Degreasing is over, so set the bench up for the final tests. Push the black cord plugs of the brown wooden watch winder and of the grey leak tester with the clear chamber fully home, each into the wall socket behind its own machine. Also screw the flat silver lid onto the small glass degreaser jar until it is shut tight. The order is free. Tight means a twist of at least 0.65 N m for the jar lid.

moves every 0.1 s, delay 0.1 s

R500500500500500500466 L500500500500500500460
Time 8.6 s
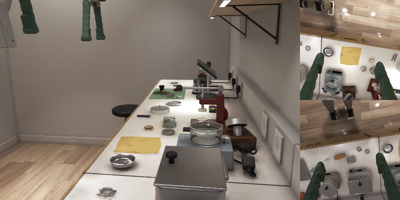C513 R433507398500600500517500599124e409430328 L453514507500600500517500599124e381432527

R503503503502501501500 L502503502500499500500
R507508507504503502500e506504496 L506507505500498499500
R515517514507507504500e510508492 L514515509500496499500
R522525522512510506500e523520487 L520522515500493498500
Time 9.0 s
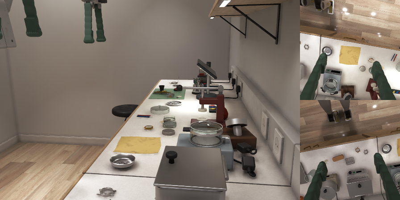C513 R434509399498600503519498598115e411431327 L454515508501600500515500599111e381433528

R528532528515512507500 L526529519501492497500
R532536532517515508500 L529532521501491497500
R533537534519516509500 L530533521501490497500
R532538534519517509500 L530533522501490496500
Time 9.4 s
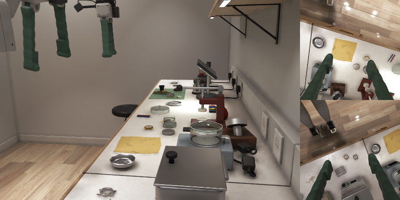C513 R447524413489596527541480589090e425445322 L466529517504600501501499600084e390439533

R531538534519518508500 L529533522501490495500
R531538535519518508500 L528533523501490496500
R531538535519518509500 L529533522501490496500
R532538535519519509500 L530533522501490496500
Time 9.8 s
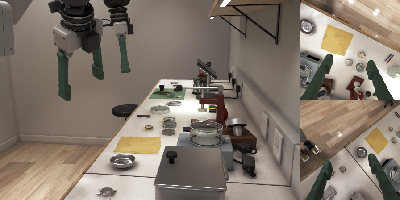C513 R461540428487583555565465568090e440471316 L478543527508600503486498599084e400447538

R531539535519520509500 L530533522501490496500
R530539535520521509500 L530533522501490496500
R529538535520522509500 L529533522501490495500
R530538534520523510500 L529532522501490495500
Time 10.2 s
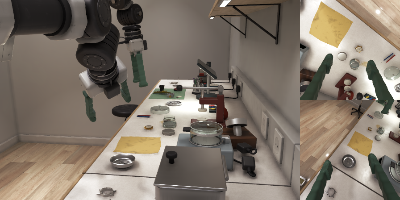C513 R474558444496563578586463535090e447501314 L491558537512599505471498596084e411456540

R529539534520524510500 L530532522501490496500
R528539532519525510500 L530533522501490496500
R526537530519525510500 L529532520501492496500
R523536528518526510500 L527531519500495497500
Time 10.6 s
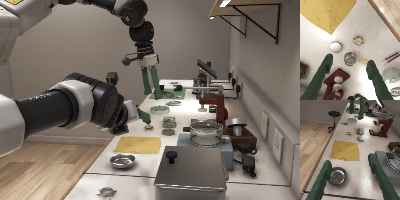C513 R486574458518540590596474493090e444533318 L504573547516598509456499590084e422465539

R520534525517525510500 L524528517500497498500
R517530521515524509500 L521525514
R513523515511520507500 L517519510
R508515510508514505500 L511513507
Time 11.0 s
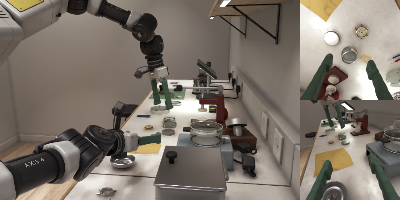C513 R494588469544524587590494456090e432559329 L514585554517598510453500588084e433474536

R505508505505508503500 L506506503
R501504502 L502502500
hold
hold
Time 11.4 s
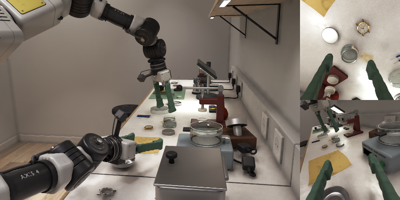C513 R496591471551521583585500447090e426565336 L516588555518598510453500588084e436477535

L500501500500500499497
L501505501
L502510501500499500500
L504517501
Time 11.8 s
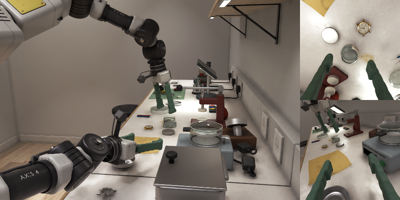C513 R496591471552521583585500447090e426566336 L516589555519598510453500588081e436477535

L505524501
L505525502
L504524502
L504520502500500499500
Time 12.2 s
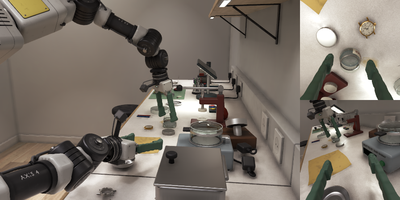C513 R496591471552521583585500447090e426566336 L518599556518598510452500588081e440483534

L503515502
L502510501
L501507500
hold
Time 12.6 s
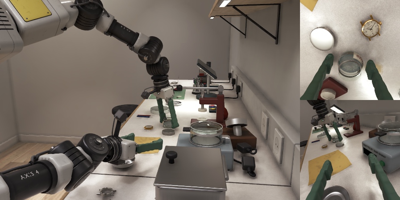C513 R496591471552521583585500447090e426566336 L519606556518598510452500588081e442488533

L500501501
L500500500500500500460
L500500500500500500460
L501500500500500500460
